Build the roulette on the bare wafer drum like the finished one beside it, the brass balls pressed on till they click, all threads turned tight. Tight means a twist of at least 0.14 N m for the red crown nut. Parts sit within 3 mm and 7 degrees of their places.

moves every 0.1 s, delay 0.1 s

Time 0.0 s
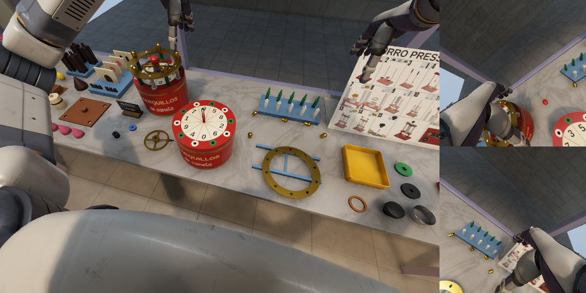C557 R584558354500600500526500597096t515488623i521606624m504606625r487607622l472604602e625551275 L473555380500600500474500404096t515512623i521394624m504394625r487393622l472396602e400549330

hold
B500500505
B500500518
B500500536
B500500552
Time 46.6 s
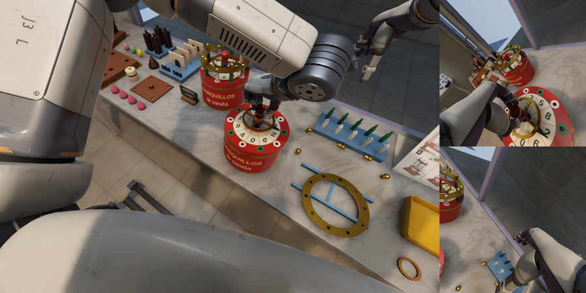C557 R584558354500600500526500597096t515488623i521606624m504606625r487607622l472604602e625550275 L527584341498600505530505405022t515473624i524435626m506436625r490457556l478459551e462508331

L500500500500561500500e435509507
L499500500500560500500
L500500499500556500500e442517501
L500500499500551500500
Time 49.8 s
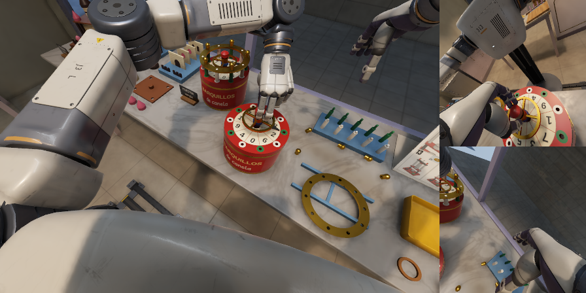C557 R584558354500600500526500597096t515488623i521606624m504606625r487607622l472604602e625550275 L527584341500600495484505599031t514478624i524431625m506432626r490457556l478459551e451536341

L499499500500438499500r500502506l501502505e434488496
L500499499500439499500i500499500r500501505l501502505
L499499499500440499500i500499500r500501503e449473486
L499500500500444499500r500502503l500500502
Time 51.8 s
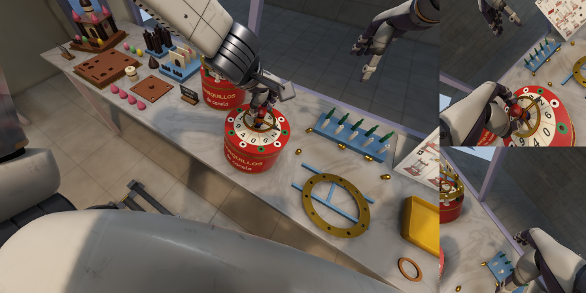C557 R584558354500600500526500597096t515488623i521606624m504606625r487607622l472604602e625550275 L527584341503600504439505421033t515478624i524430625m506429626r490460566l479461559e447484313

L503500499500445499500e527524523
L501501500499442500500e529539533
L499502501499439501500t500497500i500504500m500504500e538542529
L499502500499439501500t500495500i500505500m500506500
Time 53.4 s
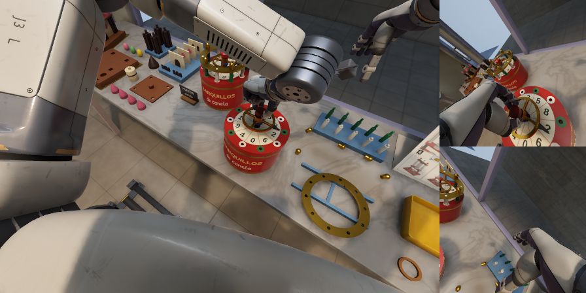C557 R584558354500600500526500597096t515488623i521606624m504606625r487607622l472604602e625550275 L527584341500600505505505400022t517473624i524437625m506436625r491460560l479460554e452509333

L499499499500563500500e432512505
L498500499500559500500
L498500499500553499500r500499498l500499498e449516498
L499500500500548499500
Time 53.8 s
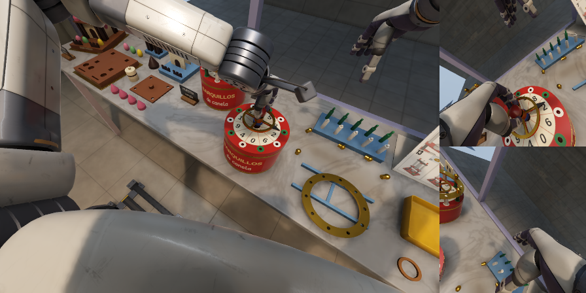C557 R584558354500600500526500597096t515488623i521606624m504606625r487607622l472604602e625550275 L527584341503600503430504428022t516473624i524436625m506435625r490460558l478459552e429515334

L499499500500542499500
L499499500500537499500t498482495r500498499
L499499501500536499500
L499499501500537499500e490539509
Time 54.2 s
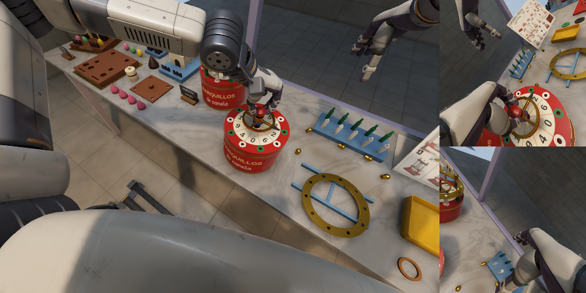C557 R584558354500600500526500597096t515488623i521606624m504606625r487607622l472604602e625550275 L527584341504600502405504469022t516473624i524436625m506435625r490458556l478458551e421519333

L500499501500538499500e497558514
L499500501499539499500e506564514
L500500502500542500500t499487496i499507498m500508497e519560512
L500500502500551500500t499485496i498508498m500509497
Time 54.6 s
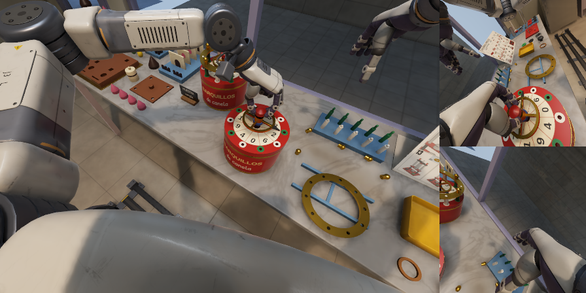C557 R584558354500600500526500597096t515488623i521606624m504606625r487607622l472604602e625550275 L527584341504600499405504530022t515473624i524436625m506435625r490457556l478458551e423544339

L500500501499559500500t499483495i498509497m500510496
L501500501499562500500t499482495i498510497m500511496
L501500501500562500500e561499504
L501500500500562500500e563487501
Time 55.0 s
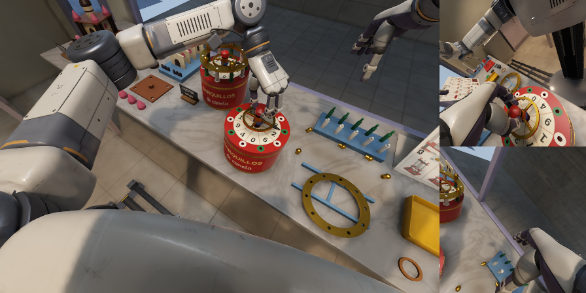C557 R584558354500600500526500597096t515488623i521606624m504606625r487607622l472604602e625550275 L527584341502600495460505591022t515473624i524436625m506435626r490457556l478458551e444551342

L502500500500560500500e561471496
L502499500500557501500e554462491
L502499500501550501500e545464489
L502499499500531501500e528476491
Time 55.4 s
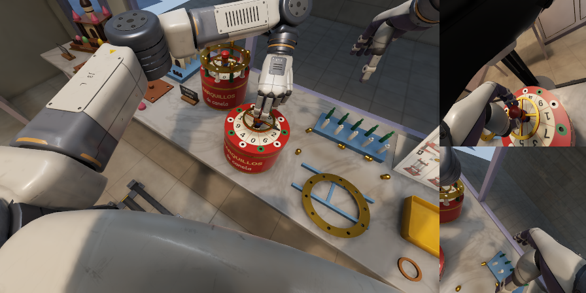C557 R584558354500600500526500597096t515488623i521606624m504606625r487607622l472604602e625550275 L527584341498600495537505593022t515473624i524437625m506436626r490457556l478458551e465539340

L501499499500513500500
hold
L501500499501500500500
L501499499501499501500t499485496i499506498m500507497
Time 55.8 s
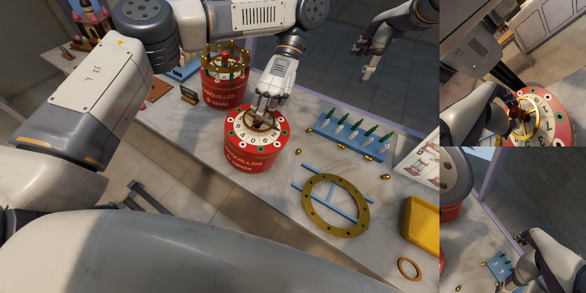C557 R584558354500600500526500597096t515488623i521606624m504606625r487607622l472604602e625550275 L527584341498600495547506588022t515474624i524437625m506436626r490457556l478458551e468536339

L501499500501496501500t500495499i500502499m500502499
L501499500500490500500t500501500i500499500m500499500
L501500500500474500500t500503500i500497500m500497500
L500500500500458500500t500505500i499496500m500496500e464500507
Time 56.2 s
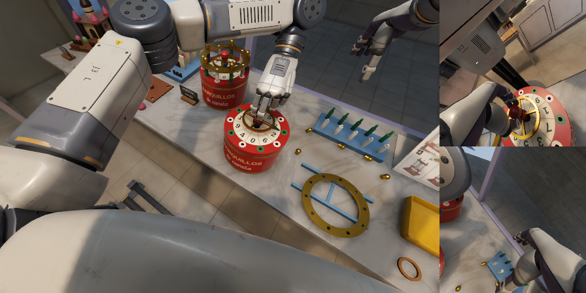C557 R584558354500600500526500597096t515488623i521606624m504606625r487607622l472604602e625550275 L527584341498600495538505592025t515475624i525435625m506434626r490457556l478458551e466537339

L499500501500446500500t500504500i499493500m500495500r500500503l501502502
L498499501500441500500t500501500i499495500r500501504l501502505e439494504
L498500500500438500500r500502507l500501504
L499500500501437499500r500501504l500501503e436486494
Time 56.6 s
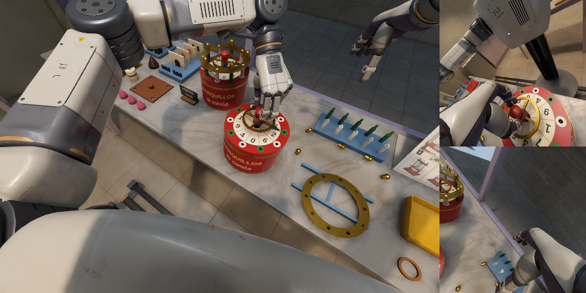C557 R584558354500600500526500597096t515488623i521606624m504606625r487607622l472604602e625550275 L527584341501600496453504588034t515478624i523429625m506429626r490459560l479460555e442535341

L500500499501439499500i500501500r500499503l500500502e442478488
L500499499500442499500t500499500r500500502
L500499499500450498500l500500502e469461482
L500499499500458498500r500500502
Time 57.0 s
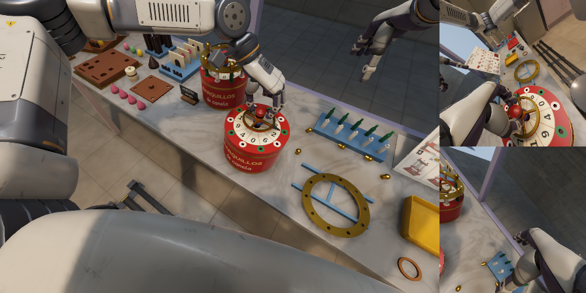C557 R584558354500600500526500597096t515488623i521606624m504606625r487607622l472604602e625550275 L527584341504600498404505527033t515477624i523430625m506429626r490459564l478460557e424524336

L500499500500464499500r500500502l500500502
L500500499500468500500e513444476
L500500499500475500500r500501501l501500501
L500500500500482500500
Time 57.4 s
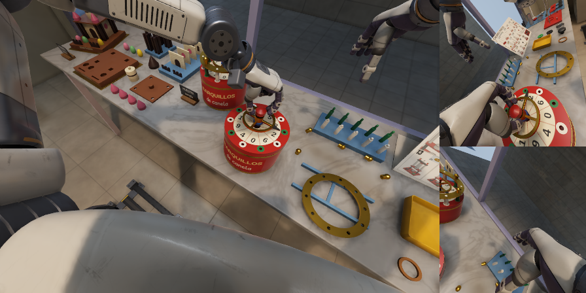C557 R584558354500600500526500597096t515488623i521606624m504606625r487607622l472604602e625550275 L527584341505600501402505483033t515477624i523430625m506429626r490459566l478460559e427503327

L500500500500484500500
L500500501500484500500
L501499500500485500500e543456464
L500499499500485501500e537468469
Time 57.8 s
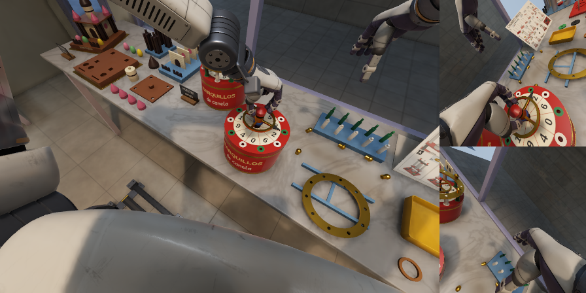C557 R584558354500600500526500597096t515488623i521606624m504606625r487607622l472604602e625550275 L527584341505600502408506462033t515477624i523430625m506429626r490460566l479461559e440486315

L500500498500485501500
L500501500499479500500e497505506
L500501501499466499500e499510512
L500500502500454499500
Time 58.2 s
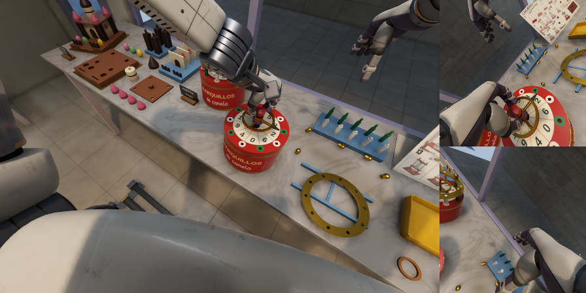C557 R584558354500600500526500597096t515488623i521606624m504606625r487607622l472604602e625550275 L527584341504600502419504441033t515477624i523430625m506429626r490460566l479461559e443483313

L502499500501447500500e531504503
L503499499501445500500e533516515
L502500499500442500500e532534529
L499502500499440500500t500498500i500502500m500503500e534546534
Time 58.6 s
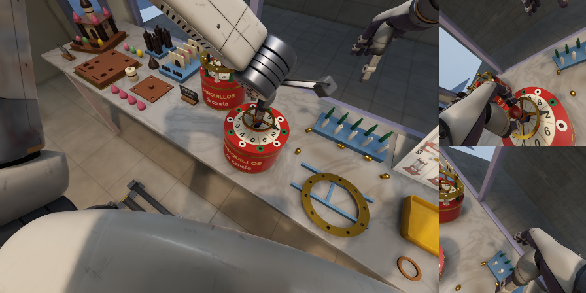C557 R584558354500600500526500597096t515488623i521606624m504606625r487607622l472604602e624551276 L527584341502600506480506402033t515477624i523430625m506429626r490460566l479461559e452487317

L499502500499438501500t500495500i500505500m500506500e542538520
L500501499499438501500
L502500498499438500500t501499500i500505500m500506500e537539513
L502500499499438500500i500505500m500506500e524562526
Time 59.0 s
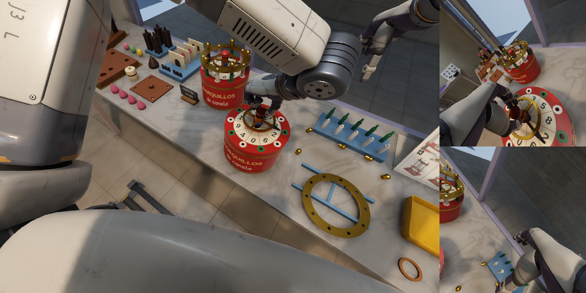C557 R584558354500600500526500597096t515488623i521606624m504606625r487607622l472604602e624550276 L527583341497600505570506429026t514475625i524434626m506434626r490460566l479461559e470505327

L499503500498455501500t501497500i500502500m500503499e513554522
L499503500498479501500t501489498i499505499m500507497r500500498l500500499
L500501497500512500500t502481495i499506498m499508496r500500497l500500497e497494499
L500500497500540500500t502478494i499508497m499509496e483478497
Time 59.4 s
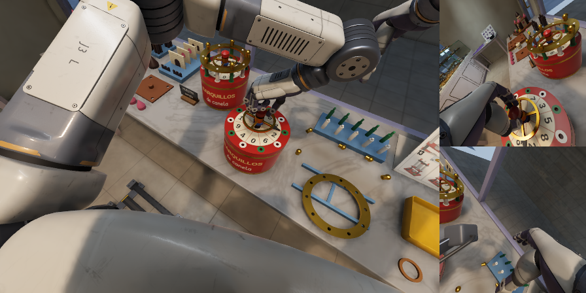C557 R584558354500600500526500597096t515488623i521606624m504606625r487607622l472604602e625550275 L527584341495600503589505455023t516474625i523436626m506435626r490460564l479461558e473518331

L499500498500557500500t500485496i499506498m499507497r500500497
L498499499499562500500t498485495i499508497m500509496r500500497l501499498e459484503
L498499499499562500500t498483495i499509497l501499498
L498499499500562501500t498481494m500510496r500500497l501499498e443496506
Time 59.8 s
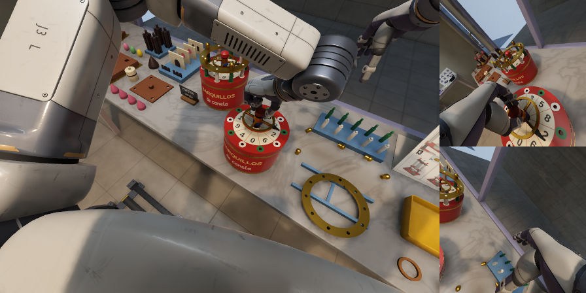C557 R584558354500600500526500597096t515488623i521606624m504606625r487607622l472604602e625550275 L527584341499600505527505404022t517473624i524437625m506436625r490460561l479460555e458511333

L498499499500563500500l500500498
L498499499500563500500t497481494r500500497l500500498e432511504
L498499500500559500500l500500498
L498499500500553500500e448515498
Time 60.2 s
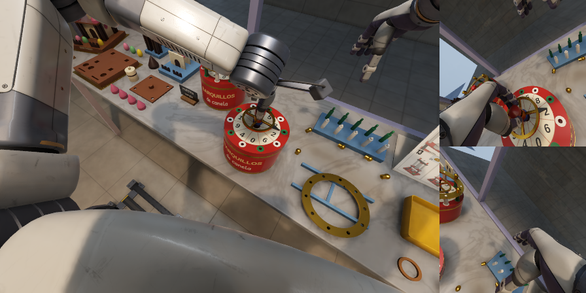C557 R584558354500600500526500597096t515488623i521606624m504606625r487607622l472604602e625550275 L527585341502600504445505416022t517472624i524436625m506435626r491460558l479460553e434514335

L498499501500548499500r499499499l500499499
L498499501500543499500
L498499501500539499500
L499499502500536499500r500499499l500499499
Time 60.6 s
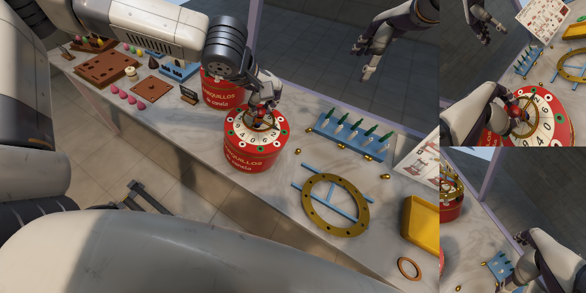C557 R584558354500600500526500597096t515488623i521606624m504606625r487607622l472604602e625550275 L527585340504600502407504464022t516472624i524436625m506435626r490459557l479459552e421520334

L499498502499536499500e492532507
L500498502499537499500e496548511
L500499502499539499500r500498499e506560513
L500499503500543499500e517560512
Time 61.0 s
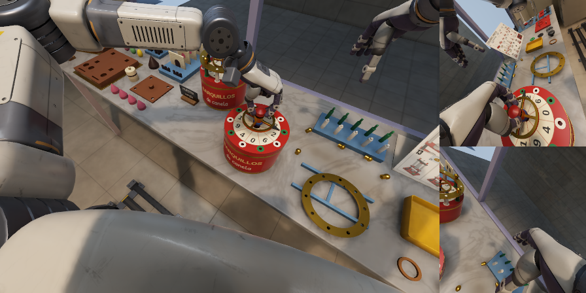C557 R584558354500600500526500597096t515488623i521606624m504606625r487607622l472604602e625550275 L527585340504600499401504515022t515472624i524437625m506435626r490458556l478458551e420537338

L500499503500550500500
L501499502499557500500
L501499502499561500500
L501499502499562499500e561500505
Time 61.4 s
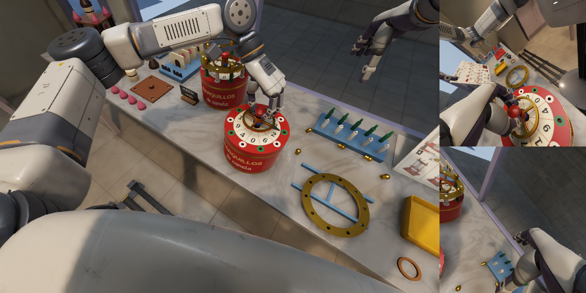C557 R584558354500600500526500597096t515488623i521606624m504606625r487607622l472604602e625550275 L527585341503600497431504572021t515472624i524437625m506435626r490457556l478458551e431549341

L502499501499562500500e564490501
Re500500500 L502499500499562500500e563477496
L502499499499562500500e560463491
L502498499499553500500e546462488
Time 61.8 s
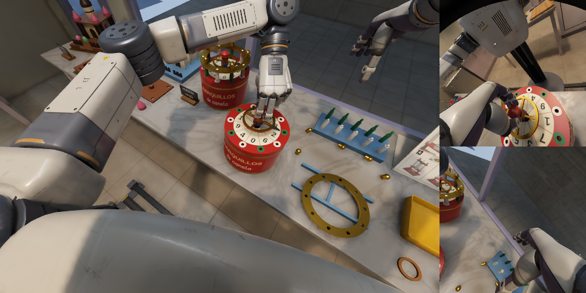C557 R584558354500600500526500597096t515488623i521606624m504606625r487607622l472604602e625551275 L527585341500600495511505599021t515472624i524437625m506435626r490457556l478458551e456546342

L502498499500531500500
L501498499
hold
L501498499499500500500t497483495m500509497
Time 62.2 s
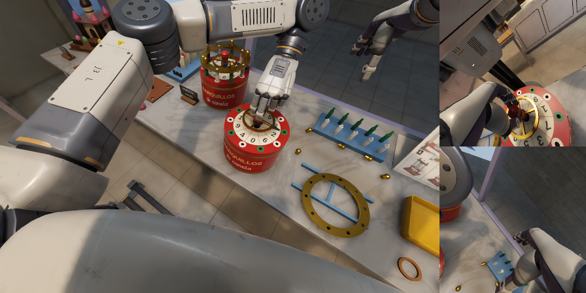C557 R584558354500600500526500597096t515488623i521606624m504606625r487607622l472604602e625550275 L527585341498600496547505588021t515472624i524437625m506435626r490457556l478458551e468537339

Lt497488497i498506498m500507498
Lt497487496
L501498499500499500500t499492498i499504499m500505498
L501499499500495500500t500498500i500501500m500501500
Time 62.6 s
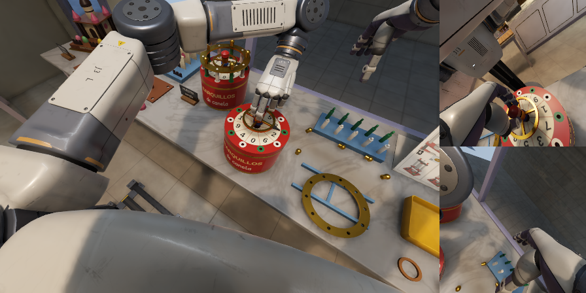C557 R584558354500600500526500597096t515488623i521606624m504606625r487607622l472604602e625550275 L527585341497600496547505588022t514473624i523436625m506435626r490457556l478458551e468537339

L501499499500485500500t501501500i501498500m500498500
L501499499500469499500t501503500i500496500m500496500e476499506
L500499500500454499500t500504499i500496499m500496499
L498499501500444499500i500497500e445497507
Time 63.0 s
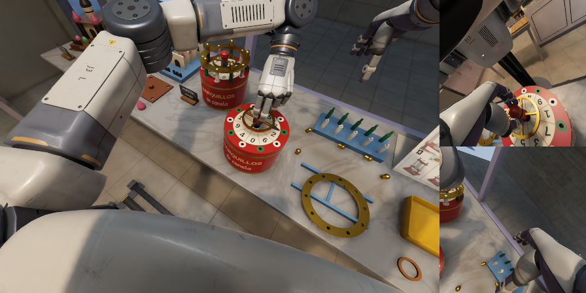C557 R584558354500600500526500597096t515488623i521606624m504606625r487607622l472604602e625550275 L527584341499600496509504600029t515476624i524433625m506431626r490457556l478458551e458537341

L498500500499440499500t500501500i500498500m500497500
L499500500499437499500i500498501r500501502l500501501e436490498
L499500500500437499500m500499500r500502506l501502505
L499499500500438499500r500502504l500502504e446475487
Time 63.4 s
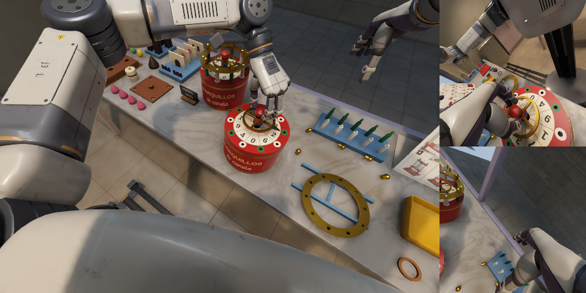C557 R584558354500600500526500597096t515488623i521606624m504606625r487607622l472604602e625550275 L527585341502600496439504579033t515477624i524430625m506428626r490457557l478458551e440535341

L500499499500443499500r500502507l501502506
L500499499500452498500m500501500e475460482
L500499499500460498500r500501505l501501504
L500499500500464499500l500500502
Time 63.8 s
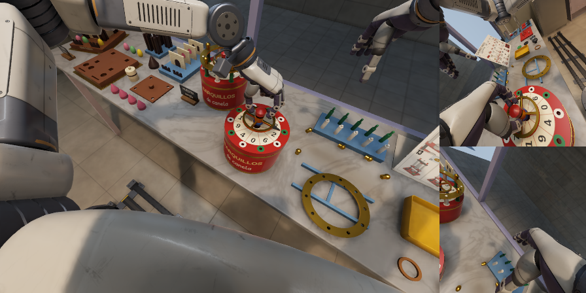C557 R584558354500600500526500597096t515488623i521606624m504606625r487607622l472604602e625550275 L527584341505600499401505516033t515477624i524430626m506429626r490460564l479461558e423522336

L501500500500470500500e516444476
L501500499500477500500
L500500499500482500500
L500500500500484500500
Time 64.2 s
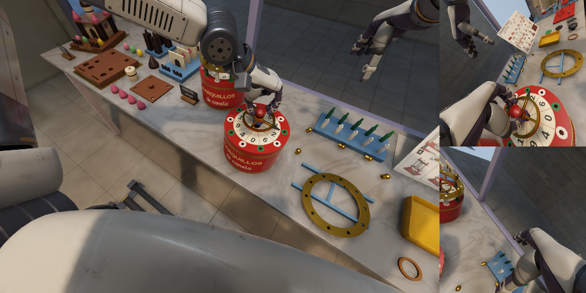C557 R584558354500600500526500597096t515488623i521606624m504606625r487607622l472604602e625550275 L527584341505600502403505475033t515477624i524430626m506429626r490460566l479461559e430497324

L500500500500484500500
L500500500500484500500e539461467
L500499499499484500500
L500500499499481500500e502500501
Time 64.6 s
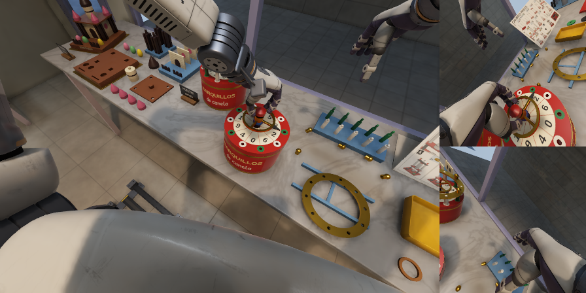C557 R584558354500600500526500597096t515488623i521606624m504606625r487607622l472604602e624550276 L527584341504600503411505455033t515477624i524430626m506429626r490460566l479461559e442484313

L499500501500469500500
L500500502500457500500e514504505
L502499500500449499500e530501501
L503499499501445500500e534512511
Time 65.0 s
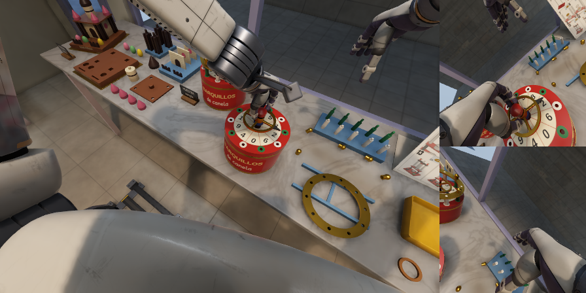C557 R584558354500600500526500597096t515488623i521606624m504606625r487607622l472604602e625550275 L527584341503600504448505415033t515477624i524430626m506429626r490460566l479461559e448485315

L502500499501443500500e532531526
L500502500499441500500e536538528
L499502500499439500500t500496501i500506500m500506500
L500501499499438501500e548522504
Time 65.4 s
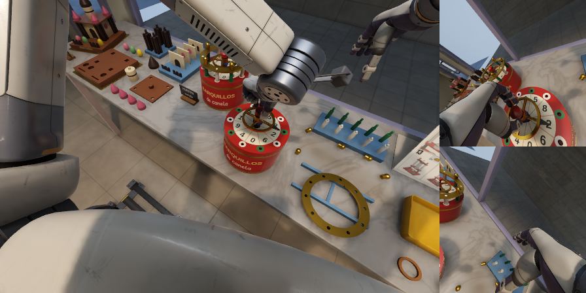C557 R584558354500600500526500597096t515488623i521606624m504606625r487607622l472604602e625550275 L527584341500600505517505402033t515477624i524430626m506429626r490460566l479461559e457495322

L503500498499438501500t501500500i500506500m500506500e538537513
L502501499499438500500i500507499m500506499e526560527
L500503500499449500500t501494499i499503499m500503499e516560526
L499503500499471501500t501486497i498506498m500507497r500499498l500500499
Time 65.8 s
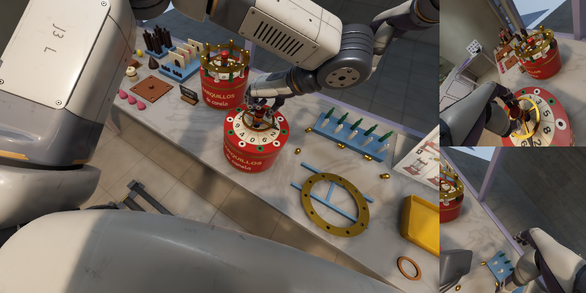C557 R584558354500600500526500597096t515488623i521606624m504606625r487607622l472604602e625550275 L527584341496600504589506455025t515476625i524437625m506435626r490460566l479461559e473516331

L500501497499501500500t501479495i498507497m500509496r500500497l501500497
L500500497499533500500t502476493i499509497m499510496e489472491
L499500498499553500500t501478494r500500497l501499497e477462490
L498500498499562500500t500480494r500500497l501500497
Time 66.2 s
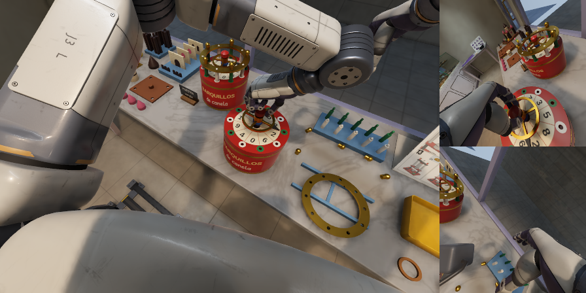C557 R584558354500600500526500597096t515488623i521606624m504606625r487607622l472604602e625550275 L527584341496600505570506429022t517473624i524437625m506436625r490460563l479461556e470510329

L498500499499562500500t499480494i498510497
L498500499499563500500t498480494r500500497l500500498
L498500499500563500500
L498500499500563500500r500499497l500499498e432512507
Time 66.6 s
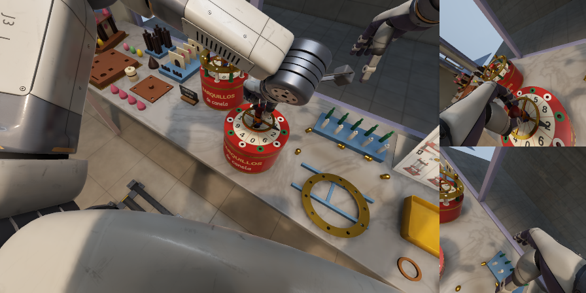C557 R584558354500600500526500597096t515488623i521606624m504606625r487607622l472604602e625550275 L527585341500600505501505400022t517473625i524437625m505436625r491460560l479461554e455508332

L497500500500560500500
L497500500500554500500e444516500
L497500500500550500500t497480494r499499499l500499499
L498500501499545500500
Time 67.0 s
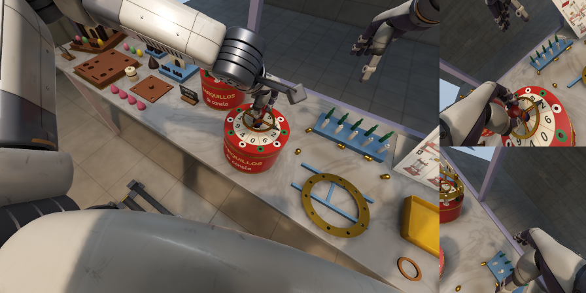C557 R584558354500600500526500597096t515488623i521606624m504606625r487607622l472604602e625550275 L527585341503600504423505436022t517473624i524437625m505435626r491459557l479460552e426515333

L498500501499539499500
L498500502500536499500t497481494r500499499l500499499
L499500502500535499500e488532507
L499499502500536500500e493550512
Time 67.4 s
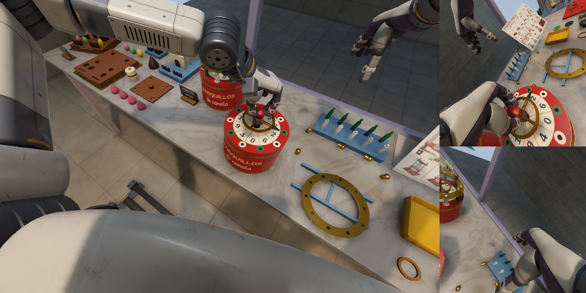C557 R584558354500600500526500597096t515488623i521606624m504606625r487607622l472604602e625550275 L527585341504600501401505484022t516473624i524437625m505435626r490458556l478458551e420523335

L499500503499538500500e499556513
L499500503499540499500
L499500503499546499500
L500500503500553500500
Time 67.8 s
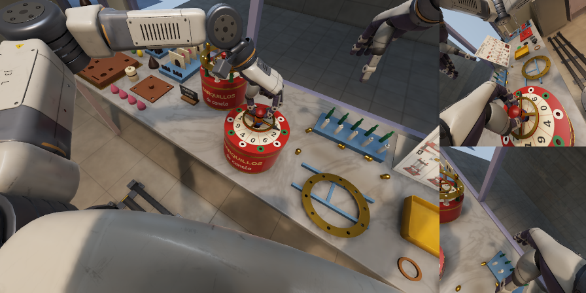C557 R584558354500600500526500597096t515488623i521606624m504606625r487607622l472604602e625550275 L527585341504600498408505539022t515472624i524437625m505435626r490458556l478458551e424541340

L500500503500558500500
L501500503499561500500e559508507
L501500502499562500500
L502499501499563500500e566496498
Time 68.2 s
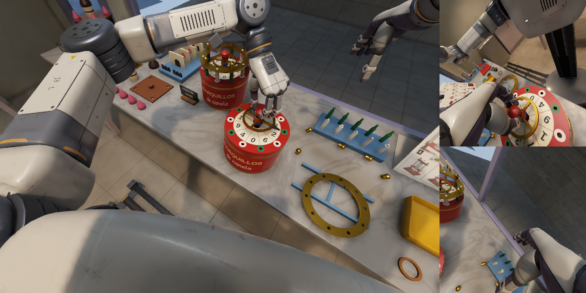C557 R584558354500600500526500597096t515488623i521606624m504606625r487607622l472604602e625550275 L527584341501600496467504594021t515472624i524437625m505435626r490458556l478458551e446545343

L502500501499563500500e563483493
L502499500500561500500e558466489
L502499499500543500500e537468489
L502499499499520500500
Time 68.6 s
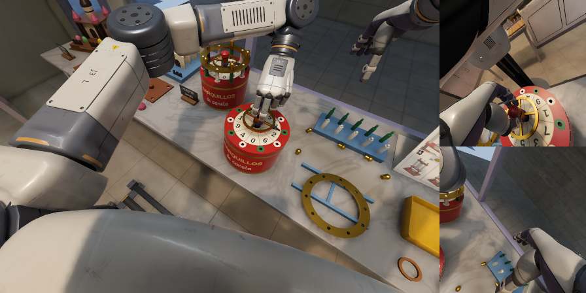C557 R584558354500600500526500597096t515488623i521606624m504606625r487607622l472604602e625550275 L526585341497600496543505590022t515473624i524437625m505435626r490458556l478458551e466537339

hold
hold
L501499499500496499500t498483495i499508498m500509496r500499499
L501499499500489500500t499493498i499503499m500504498r500499500
